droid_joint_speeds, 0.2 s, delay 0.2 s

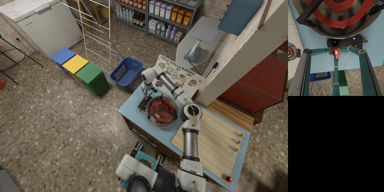R joints 96 -11 -93 51 -87 89 107, 552 237 886, -1 0 -100, -71 70 1, 26, tips 0 -18 198, 18 11 199, -15 10 199. Torso joints 292. Base. Camera 108 29 1799, 42 22 -88, 47 -88 0

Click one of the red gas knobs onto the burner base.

[-0.04, -0.03, -0.02, -0.08, 0.00, 0.01, -0.09, 0.94, 0.000, 0.000, 0.000, 0.000, 0.000, 0.000, 0.000, 0.000, 0.000, 0.000, 0.000, 0.000, 0.00]
